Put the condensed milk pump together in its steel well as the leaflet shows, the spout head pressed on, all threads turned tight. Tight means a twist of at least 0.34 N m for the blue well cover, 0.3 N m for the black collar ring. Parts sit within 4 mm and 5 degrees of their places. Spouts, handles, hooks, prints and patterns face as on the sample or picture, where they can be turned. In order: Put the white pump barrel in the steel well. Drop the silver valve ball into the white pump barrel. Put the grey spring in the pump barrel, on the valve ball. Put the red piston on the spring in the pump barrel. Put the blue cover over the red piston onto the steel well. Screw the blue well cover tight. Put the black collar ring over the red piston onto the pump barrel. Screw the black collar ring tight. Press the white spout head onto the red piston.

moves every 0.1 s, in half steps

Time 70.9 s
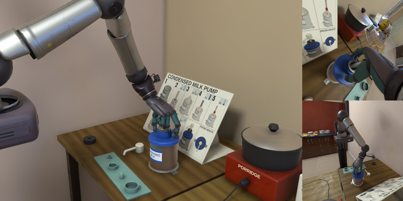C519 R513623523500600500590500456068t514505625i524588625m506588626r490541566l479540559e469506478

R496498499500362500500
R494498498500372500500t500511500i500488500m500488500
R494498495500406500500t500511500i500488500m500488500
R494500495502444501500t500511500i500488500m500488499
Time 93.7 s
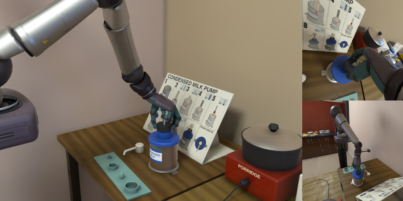C519 R512618522500600501600500495048t515514624i524578625m506578625r490543556l478542551e470498464

R500498497500634500500
R498498496499638502500
R498498496499640502500m500489498
R498500496499640502500
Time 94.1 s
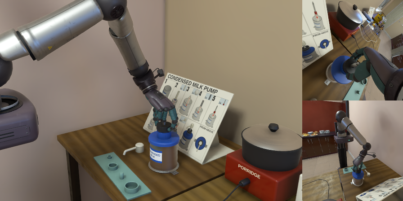C519 R512618522500600501570501429048t514514624i524577625m506578626r490543556l478542551e470506474

R498500496497640500500
R498500496499640502500
R498500496499640502500t504524496i498492499
R498500496499642502500
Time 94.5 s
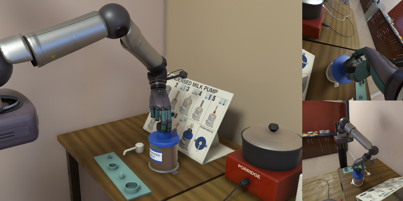C519 R512618522501600501511500401048t513514624i524577625m506578626r490543556l478542551e472520482

R498500496499642502500
R498500496499640502500
R498500496499632502500t503518497i499493499m501491498
R499500494499600502500t501506500i500498500m500497500
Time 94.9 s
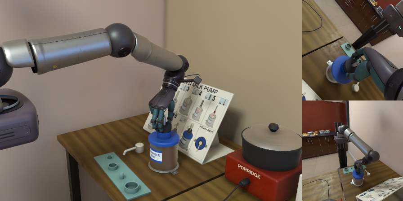C519 R512618522501600500440500420049t514514624i523578626m506578626r490543556l478542551e475533483

R501500496502560501500t499499500i500501500m500501500
R501498496502524501500t500497500i500503500m500503500
R500500497502496501500t500495500i500505500m500505500
R500498497500454500500t502490500i500510500m500510499r500498504l500498504
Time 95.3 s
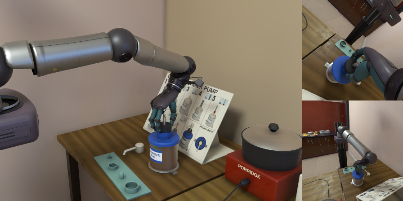C519 R512618522500600500422500437055t513511624i523581626m506581626r490543556l478542551e476537481

R497498498500414500500t501493500i500508500m500508499r500499504l500499503
R496498499501382498500t501497500r500498507l501498506
R497498500500368500500m501500500r500500504
R498498499500364500500r500500504l500500503e482416501
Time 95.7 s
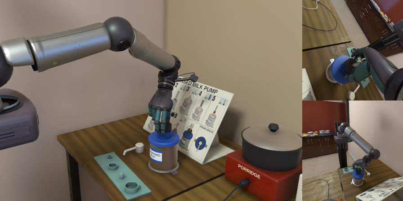C519 R512618522500600500475500403069t514505625i523588626m506589625r490541563l479539557e474529483

R500496497500362500500i501500500r500500502l500500502
R500496497500362500500r500500502l500500502
R497496498500362500500
R497498498500362500500r500499501
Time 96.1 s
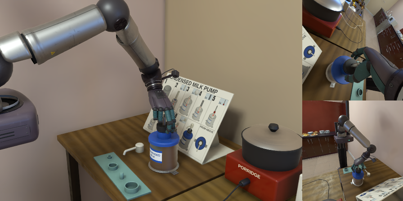C519 R512618522500600500540500408068t514505625i524588626m507588625r490541565l478539559e472514480

R496498499500362500500r500499501
R497498498500362500500
R496498499500362500500t501504500i500496500m500496500
R496498499501362498500t501505500i499498500m500497500
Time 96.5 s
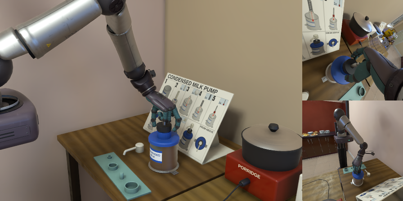C519 R512618522500600500595500470065t515507625i524587626m507586625r490540566l479539559e470503471

R494498498501368498500t500504500i500497500m500496500
R495498496502398501500t500511500i500489500m500488500
R495498496502436501500t500511500
R497500498502472501500i500490500m500495500
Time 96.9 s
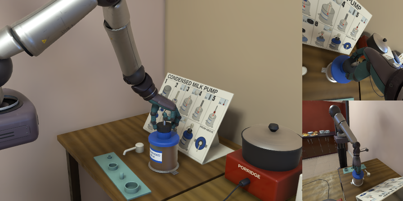C519 R512618522500600499598500521050t515513625i524579626m507579626r490540566l479539559e470496461

R498500499501502498500t500502499i499498499m500498499
R498500499500546500500t500511498i499495499m499494498r500500498l500500499
R498500499500588500500t501519497i499491498m499490497r500500497l501500497e500526553
R498500499500620500500t501521496i499489498m499489497
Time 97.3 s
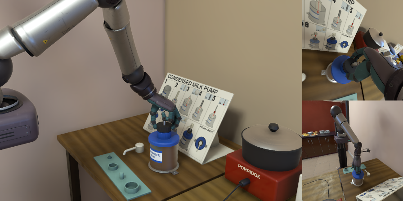C519 R512618522500600500600500498049t515514624i524578625m506577625r490540563l479539557e470497464

R500500497500634500500t502523496i499488498m500488497r500500497
R500498497500640500500i499489499m500489498r500500497l501500498
R497498498499642502500i499490499l500500498
R497498498497642500500r500500497l500500498
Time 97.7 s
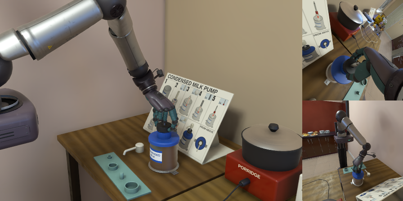C519 R512618522500600501571500430048t513513624i524577625m506576625r490540560l479539555e470506475

R497500498497642500500l500500498
R497500498499642502500t504523496r500501497l500501498
R498500496500642500500
R500500497500642500500
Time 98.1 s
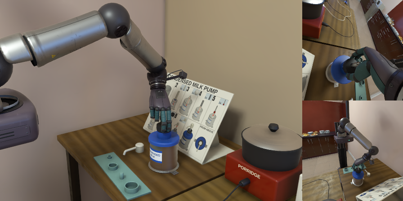C519 R512618522501600500502500400048t514513624i524577625m506577625r490541558l479540553e472519482

R500500497499642502500t504524496r499501499l500501498
R500500497499642502500
R501500496499634502500t503518498i499492499m500492498r500501499l500500499
R501498496500600500500t501506500i500497500m500497500r501500500l500500501
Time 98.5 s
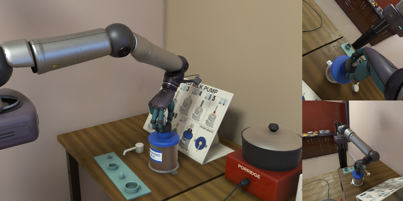C519 R511618523500600500433500425049t514514624i524578625m506577625r490542557l478541551e475534483

R502498494500560500500t500499500i500501500m500501500
R501498496502524501500t500497500i500503500m500503500r500499501l500500501
R501500496502498501500t501495500i500505500m500505500
R501500496500456500500t501491500i500510500m500511500r499500503l500500502
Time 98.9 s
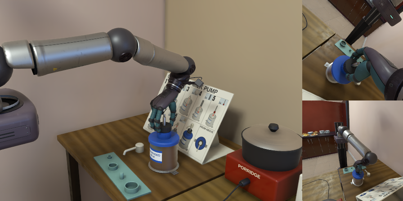C519 R512618522500600500423500436057t514509624i524582626m506581626r490541558l478541552e476537481

R500500497501414498500t501494500i500508500r500499504l501498505
R498498499501382498500t501497500m500505500
R497496500500368500500r500499505l500500503
R498496499500364500500r500500504l500500502e480414503
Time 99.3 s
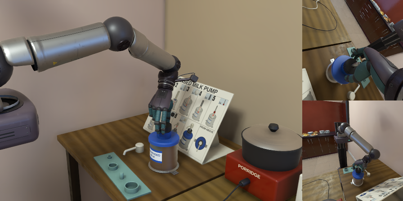C519 R512618522500600500474500403069t515505624i524588625m506589626r490540563l478540557e474529483

R498496499500362500500
R500498497500362500500r500500502l501499502
R498498496498362499500
R497498498500362500500
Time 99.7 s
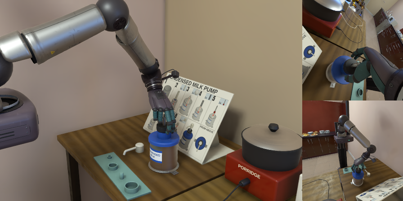C519 R512618522500600500548500412069t515505624i524588625m506588626r490540566l479539559e471514480

R496498499500362500500
R496498499500362500500
R497498498500362500500t500505500i500496500m500496499
R497498498500362500500t500506500i500498500m500497499r500501500
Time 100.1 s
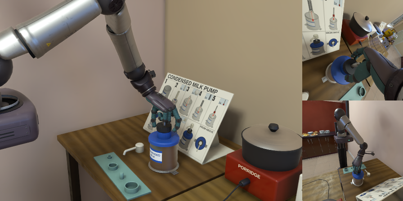C519 R512618522500600500595500470065t515507624i524587625m506586625r490540566l479539559e470502472

R494498498500368500500t500505500i500496500m500496500
R492498497500398500500t500512500i500488500m500488500
R495498496502436501500
R497498498503472500500t500504500i500499500m500499500
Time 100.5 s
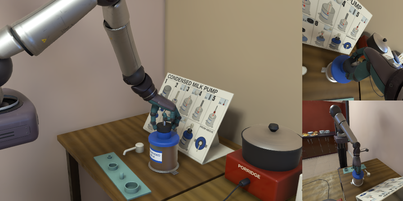C519 R512618522500600499597500523050t515514625i524579626m506579626r490540566l479539559e469496462

R498498499503494500500t500509499i499499500m500499499r500500498l500501498
Rt501518497i499495499m500495498r500500497l500500497
R501498498t501519497i499492499m500492498l501500497
Rt501521496i499488498m500487497r500500497l501500498
R501498498500502500500t501521496i499488498r499500497l501501498
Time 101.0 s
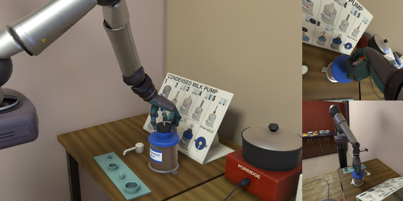C519 R511618522500600500597500524049t515516624i524580625m506580625r491540563l479539556e469496461

R501498498l500500498
Rt501522496r500500497l500500498
Rm500489498l500500498
R501498498500524500500
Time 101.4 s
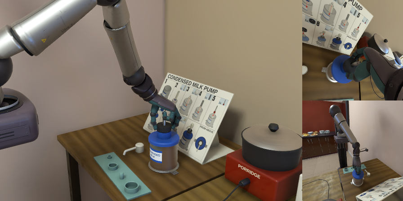C519 R512618522500600500597500523049t515515624i524579625m506579625r490540559l479540554e469496461

R501498498500564500500i499490499r500501498l500501498e501520536
R501498498500604500500
R500500497500628500500
R500500497500638500500t502524496r499501498l500501499
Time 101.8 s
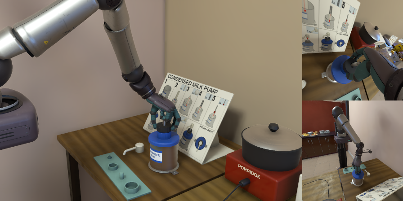C519 R512618522500600500599500489049t514514624i524578625m506578625r490541558l479540552e469500468

R498500496498640499500
R498500496497642500500
R498500496499642502500t504525496i499492499m500491498r500502499
R498500496499642502500
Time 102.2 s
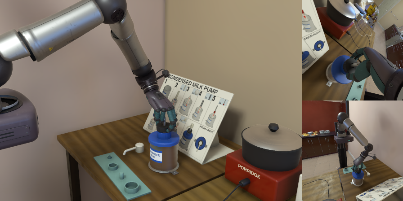C519 R512618522500600500564500423049t513514624i524577625m506578625r490542556l478541551e470511479

R498500496499642502500
R498500496499642502500
R499500494499642502500t505524496
R499500494499642502500
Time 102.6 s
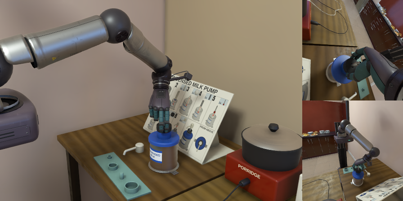C519 R512618523500600500492500400049t513514625i524578625m506578625r490543556l478541551e473525484

R499500494499642502500
R499500494499620502500t502512499i499495500m500495499
R499500494499580502500t499500500i500499500m500499500
Rt499498500i500502500m500502500
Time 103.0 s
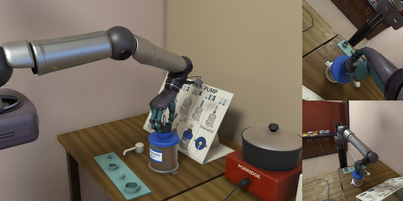C519 R512618523500600500425500433050t514514625i524579626m506579625r490543556l478541551e476536482

R499500494500512500500t500496500i500504500m500504500
R500500497500476500500t501491500i500510500m500510500r500499502l500499501
R500498497501434498500t502491500r500496504l501497503
R498498499501396498500t501495500i500505500m500505500r500499505l501498505
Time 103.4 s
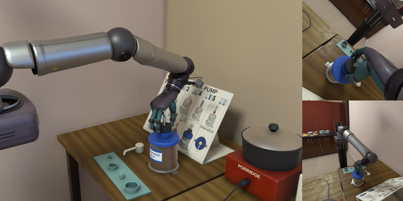C519 R512619522500600500426500433063t514507625i524585626m506586626r490543557l478541551e475536482

R497498498500374500500r500499503
R498498499500364500500r500501505l500500502
R498498499500362500500t500501500l500500504e481412495
R498496499500362500500
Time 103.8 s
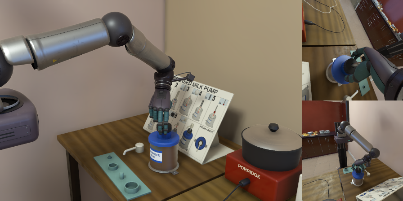C519 R512619522500600501493501400069t514505625i524588626m506589626r490541563l478539557e473524483

R497496498498362499500r500500502
R497496498498362499500
R497498498500362500500r500499501
R497498498500362500500r500499501
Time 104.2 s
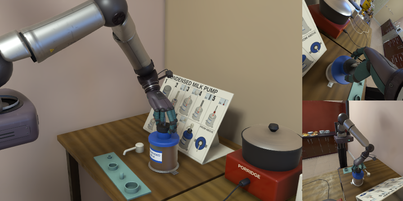C519 R512618522500600500564500423068t514505625i524588626m506589626r490541565l479539559e470509478

R497498498500362500500
R496498499500362500500t501504500i500496500m500496500
R496498499500362500500
R494498498500382500500t500510500i500489500m500488500
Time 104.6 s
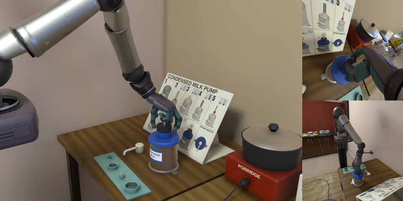C519 R512618522500600500599500489063t515508625i524585626m506586626r490540566l479539559e469499468

R494500495502416501500t500510500i500489500m500488500
Rt500510500i500494500m500495500
R498500499502484501500t500499500i500499500
R498500499500524500500t500506499i499495499m500496498r500500499l500500499
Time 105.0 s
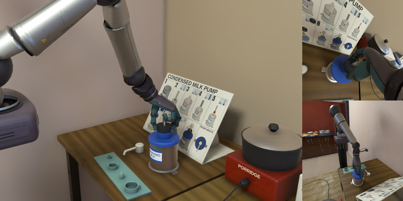C519 R512618522500600500597500525051t515513625i524580626m506579626r490540566l479539559e469496462

R500500500500568500500t500514498i499490499m500490498r500500497l501500497
R498500499500606500500t501521496i499487498m500488497e501534561
R498498499500628500500m500490498r500500497
R497500498500638500500t503523496i499488498m500489498r500500497l501501498
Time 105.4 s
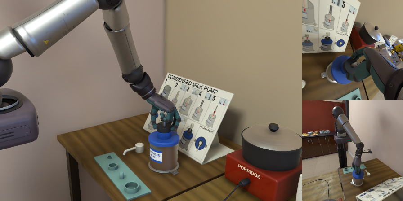C519 R512619522500600500598500480049t514513624i524577625m506576625r490540563l479539557e469500469

R497500498500642500500l501501498
R497498498499642502500t504523496r500500497l500500498
R497498498499642502500r500500497l500500498
R498498499499642502500
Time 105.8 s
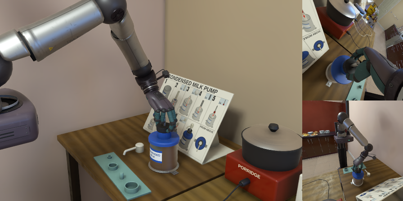C519 R512619522500600500557500418048t513513624i524576625m506576625r490540560l479540554e470511479

R498500499499642502500t505523496r500501497l500501498
R498500499500642500500
R500500497500642500500
R500498497500642500500t505523496r499501499l500501499
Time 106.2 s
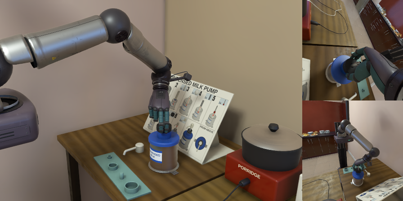C519 R511619522501600500483500401048t514513624i524577625m506576625r491541557l479540552e473525484

R502498497502642501500
R502498497502620501500t502512499i499494499m500494499r500501500
R504498495502582501500t499500500i500499500m500499500r501499500l500499501
R504498495500542500500t499498500i500502500m500502500
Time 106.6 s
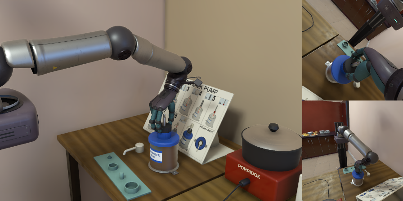C519 R511619523500600500426500433050t514513624i524578625m506577626r490542557l478541551e475536482

R501498496500514500500t500496500i500504500m500504500
R501500496500478500500t502491500i500511500m500512500r500499502l500500502
R500500497500434500500m500512499r499499504l501498503
R498498499501396498500t501496500i500506500m500507499l501499505
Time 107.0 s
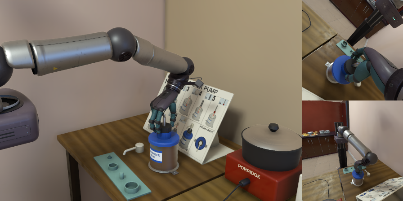C519 R512619522500600500429500429067t515505624i524587626m506588626r491540559l478540554e475536482

R497498500500372500500r499501505
R498496499500364500500m500499500r500501504e480416507
R500496497500362500500t500501500r500501503l500500502
R498496499500362500500r500500502l500500502
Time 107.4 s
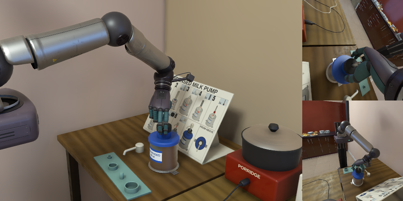C519 R512619522500600500493500400069t515505624i524589626m506589625r490540564l479539558e472523484

R497498498500362500500r500500502
R497498498500362500500
R497498498500362500500
R497498498500362500500
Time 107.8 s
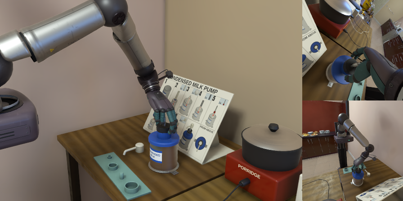C519 R512619522500600500564500423069t515505624i524589626m506589625r490540566l479539559e470509478

R496498499500362500500
R496498499500362500500t500503500i499499500m500499500
R496498499500362500500t501510500i499496500m500495500r500500499l500500499
R495498496500382500500t500511500i500490500m500489500r500500501l501500500
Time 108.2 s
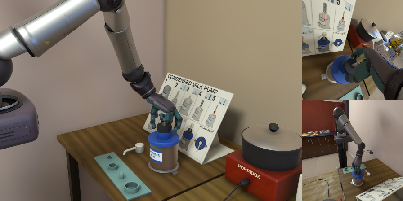C519 R512619522500600500598500479067t515506624i524588626m506588625r490540566l479539559e469499468

R494498495502416501500t500512500i500489500m500488500
Rt499499500i500493500m500493500r500500501l500500501
R500500497503486500500t499505500i500501500m500500499r500500499l500500499
Rt500513498i499497499m500496498r500500497l500500498
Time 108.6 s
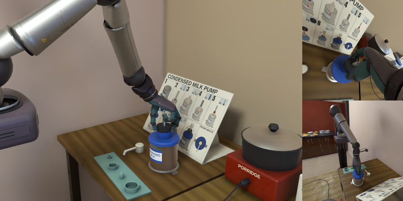C519 R512619522500600499597500525052t516513625i524580626m506580625r490540566l479539559e469496462

R501500498501506498500t501521496i499493499m500493498
R501498498t501519497r500500497l501500497
Rt501521496i499488499m500488498r500500497
Rl501501498
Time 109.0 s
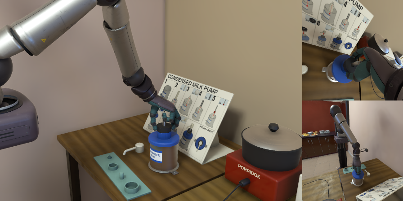C519 R511619522500600500597500524049t515516624i524580625m506580625r490540562l479539556e469496462

Rr500500497l500500498
R501498498500506500500t502526494i499487498m499487497l500500498
R501500498500540500500t503533491i499484497m499484496r500500497l500500498
R501500498500580500500t503535491m499483496r500501497l500501498
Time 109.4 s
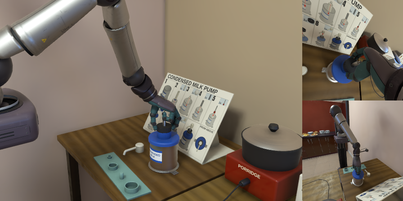C519 R512619522500600500598500519048t515515624i524579625m506579625r490540559l479540554e469497463

R501500498500612500500t503535490i498484497l500501498
R500500497500628500500t503536490
R500500497500632500500m500485496r499501499l500501499
R499500494499634502500i499486498l500501499
